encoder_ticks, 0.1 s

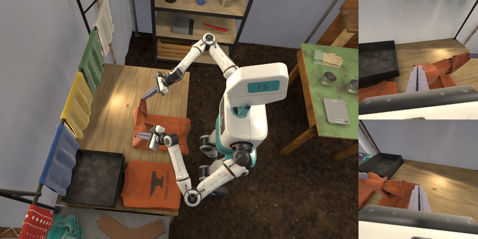R joints 107 55 -108 114 -122 43 68, 602 -165 1016, 72 31 -62, 24 -95 -20, 2. L joints 66 39 -59 113 -137 72 58, 600 92 1013, 73 -30 -61, -23 -95 20, 3. Torso joints 337. Base. Camera 406 630 2304, -2 -46 -89, -100 -6 6
3267,2674,817,3344,657,2537,2821,2,2796,2489,1382,3337,485,2871,2705,3,337,0,0,2048

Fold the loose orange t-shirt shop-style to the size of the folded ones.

3267,2674,817,3343,658,2536,2820,0,2795,2490,1383,3336,486,2871,2704,1,337,-55,0,2049
